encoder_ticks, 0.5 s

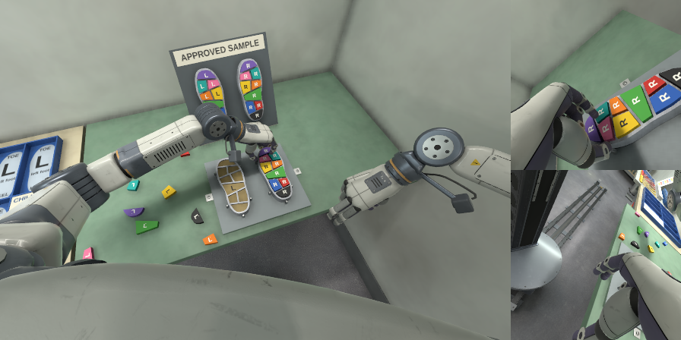R joints 66 62 -84 116 -70 67 104, 365 -188 107, 0 1 -100, -49 87 1, 86, tips 15 -4 124, 24 98 126, 6 98 126, -10 40 66, -22 39 60. L joints 40 36 -55 99 61 -51 -13, 538 60 57, 8 -12 -99, -50 85 -14, 24, tips 15 -20 125, 15 -75 125, 7 -44 65, -10 -41 58, -22 -40 53. Torso joints 728. Base. Head 10 57. Camera 119 12 625, 53 9 -84, 17 -99 0
2798,2759,1088,3366,1247,2816,3236,86,15,-4,124,24,98,126,6,98,126,-10,40,66,-22,39,60,2501,2455,1422,3177,2740,1464,1896,24,15,-20,125,15,-75,125,7,-44,65,-10,-41,58,-22,-40,53,728,0,0,2048,2160,2701

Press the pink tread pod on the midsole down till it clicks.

2798,2759,1088,3367,1247,2816,3238,87,15,-4,124,24,98,126,6,98,125,-10,41,66,-21,39,59,2560,2418,1397,3166,2720,1349,1954,21,15,-21,124,15,-73,125,6,-43,73,-10,-40,65,-21,-39,59,728,0,0,2048,2160,2701
